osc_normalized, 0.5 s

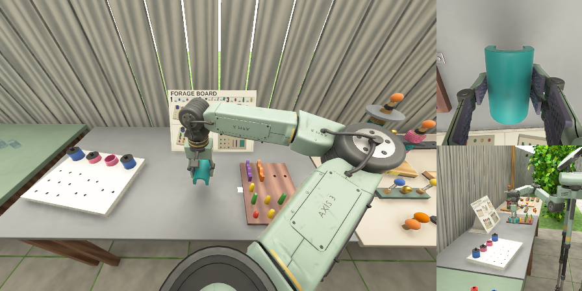R 593 60 97, 0 -1 -100, 9 100 -1, 56. Base. Head 0 42. Camera 239 0 553, 74 0 -67, 0 -100 0

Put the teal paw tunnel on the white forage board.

[-0.083, 0.736, -0.007, -0.002, -0.010, -0.056, 0.22, 0.000, 0.000, 0.000, 0.000, 0.000]
